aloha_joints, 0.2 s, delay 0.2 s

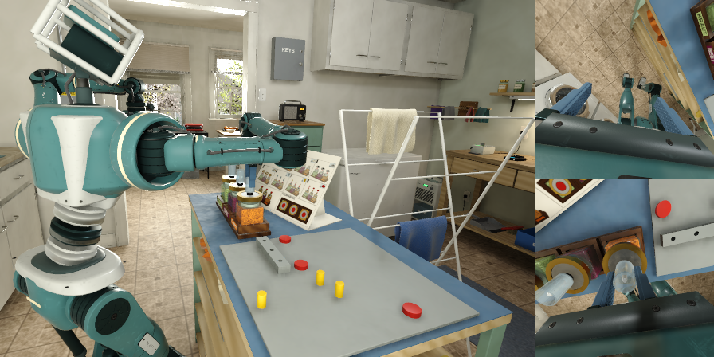R joints 92 54 -83 108 -86 97 -86, 436 -236 183, 0 1 -100, -64 -77 0, 33. L joints 143 53 -121 120 -57 88 -122, 352 221 288, 0 0 -100, 0 -100 0, 110. Torso joints 425. Base. Camera -436 -784 469, 85 46 -25, 49 -87 3
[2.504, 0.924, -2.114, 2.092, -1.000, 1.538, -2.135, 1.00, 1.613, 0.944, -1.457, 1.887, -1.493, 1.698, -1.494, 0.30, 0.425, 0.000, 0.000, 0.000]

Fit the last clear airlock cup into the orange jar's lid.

[2.504, 0.924, -2.114, 2.092, -1.000, 1.538, -2.135, 1.00, 1.613, 0.943, -1.457, 1.887, -1.493, 1.698, -1.494, 0.45, 0.425, 0.000, 0.000, 0.000]
